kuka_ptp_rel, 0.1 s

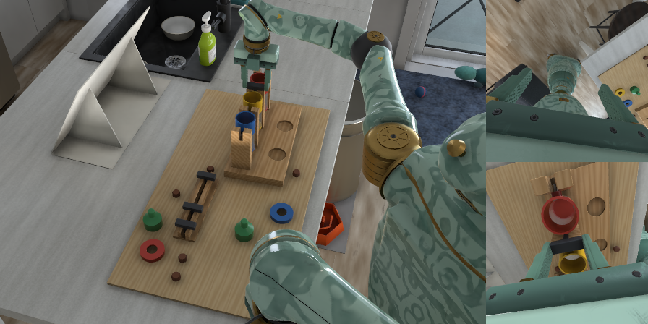R joints 87 121 -81 77 -125 114 -135, 103 -745 1092, -1 0 -100, -80 60 1, 49. L joints 135 15 -101 81 -92 119 -156, 435 49 1298, 0 0 -100, 0 -100 0, 110. Torso joints 382. Base. Camera 599 312 1983, -28 -64 -71, -92 40 0

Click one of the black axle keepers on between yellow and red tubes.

R: GRIP(60.9)
